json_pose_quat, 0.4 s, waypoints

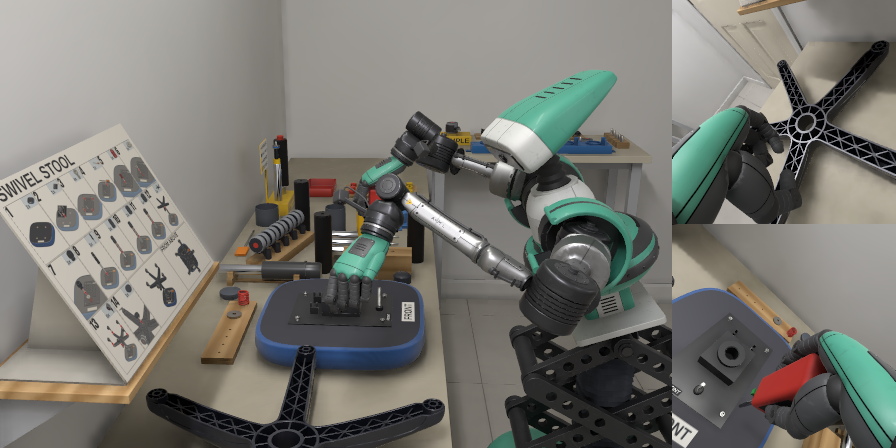R 511 -9 269, 0 0 -100, 99 14 0, 35, tips 14 21 124, 21 72 125, 4 72 126, -12 71 122, -28 68 109. L 545 417 231, 7 -2 -100, -50 -86 -2, 11, tips 18 -29 106, 17 -65 108, 7 -43 74, -10 -40 66, -21 -39 59. Base. Camera 439 1549 777, 10 -94 -32, -99 -10 -2
{"right": {"position": [0.511, -0.009, 0.269], "rotation": [0.001, -0.655, -0.755, -0.001], "gripper": 0.035, "thumb": [0.014, 0.021, 0.124], "index": [0.021, 0.072, 0.125], "middle": [0.004, 0.072, 0.126], "ring": [-0.012, 0.071, 0.122], "little": [-0.028, 0.068, 0.109]}, "left": {"position": [0.545, 0.417, 0.231], "rotation": [0.002, 0.965, -0.260, 0.035], "gripper": 0.011, "thumb": [0.018, -0.029, 0.106], "index": [0.017, -0.065, 0.108], "middle": [0.007, -0.043, 0.074], "ring": [-0.010, -0.040, 0.066], "little": [-0.021, -0.039, 0.059]}, "base": [0.000, 0.000, 0.000]}

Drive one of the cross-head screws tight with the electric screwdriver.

{"right": {"position": [0.511, -0.012, 0.271], "rotation": [0.002, -0.655, -0.755, -0.003], "gripper": 0.020, "thumb": [0.017, 0.067, 0.103], "index": [0.020, 0.045, 0.116], "middle": [0.005, 0.056, 0.120], "ring": [-0.011, 0.062, 0.119], "little": [-0.027, 0.068, 0.109]}, "left": {"position": [0.545, 0.415, 0.233], "rotation": [0.000, 0.965, -0.260, 0.035], "gripper": 0.010, "thumb": [0.018, -0.029, 0.107], "middle": [0.006, -0.043, 0.074]}, "base": [0.006, 0.031, 0.000]}
